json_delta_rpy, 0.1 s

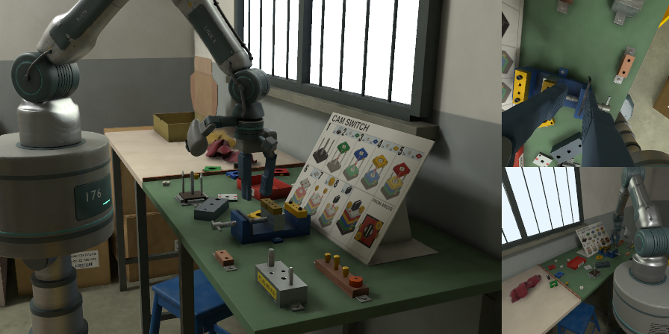R 587 14 124, 0 1 -100, -72 -70 -1, 30. Base. Camera 1056 -1119 509, -37 90 -25, 92 38 1

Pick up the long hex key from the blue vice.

{"arm": {"position": {"x": -0.7, "y": -5.5, "z": -7.9}}}
